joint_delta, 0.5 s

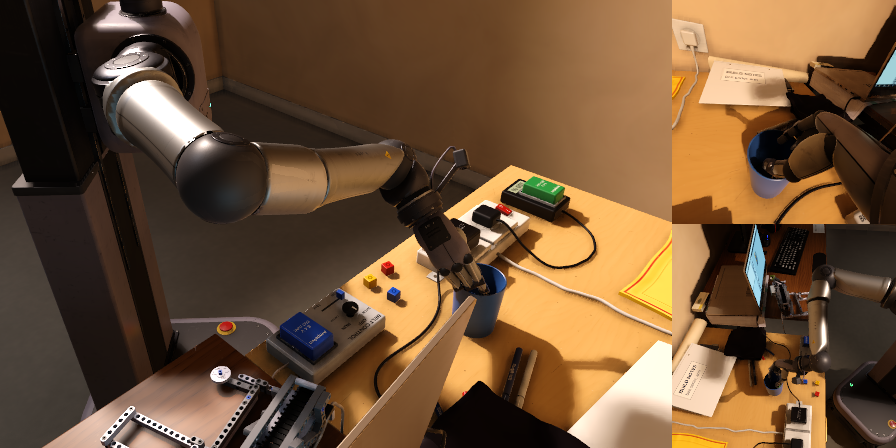R joints 98 65 64 115 -144 -85 160, 530 -297 760, 58 4 -81, 6 -100 0, 15, tips 13 20 105, 13 59 105, 6 36 60, -9 34 54. Torso joints 612. Camera 310 -909 1279, 3 83 -56, 100 -4 -1

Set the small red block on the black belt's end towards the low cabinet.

R553519515580537442472501t500499500i500500500m500500502r500500501
